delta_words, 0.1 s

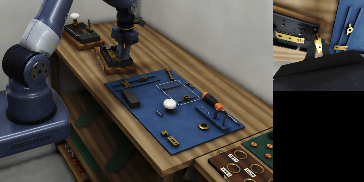R -9 670 1349, 0 100 0, 78 0 -62, 21. Base. Camera 755, 4 53 85, 100 -7 0

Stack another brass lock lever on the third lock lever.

R left 23 away 39 ccw 23 close 21 B500500500
